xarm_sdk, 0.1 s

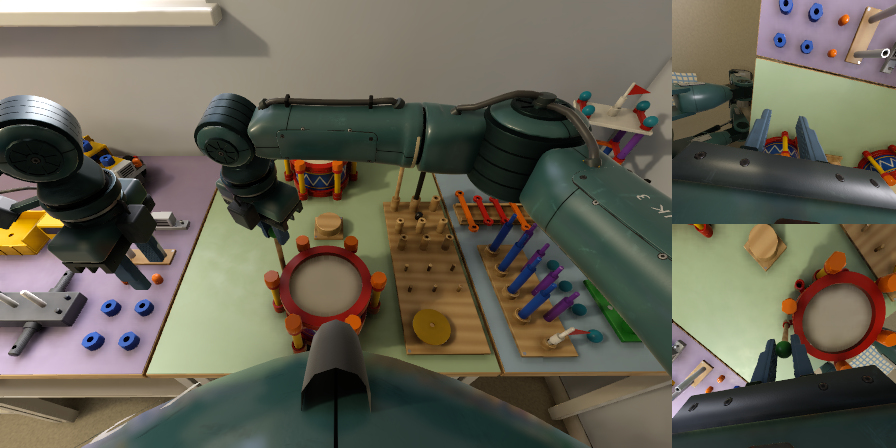R 432 101 164, 13 -7 -99, -51 -86 0, 20. L 345 269 189, 0 0 -100, 100 -2 0, 36. Base. Head 0 48. Camera 108 0 546, 67 0 -74, 0 -100 0
right.set_servo_cartesian([431.5, 100.9, 164.2, -179.8, -8.5, -30.6])
right.set_gripper_position(154)
left.set_servo_cartesian([344.9, 268.7, 189.0, 179.9, 0.1, 89.0])
left.set_gripper_position(274)
base.move(0.0, 0.0, 0.0)
head.move(0.0, 48.0)

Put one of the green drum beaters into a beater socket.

right.set_servo_cartesian([431.5, 101.0, 153.0, -179.8, -8.5, -30.6])
right.set_gripper_position(79)
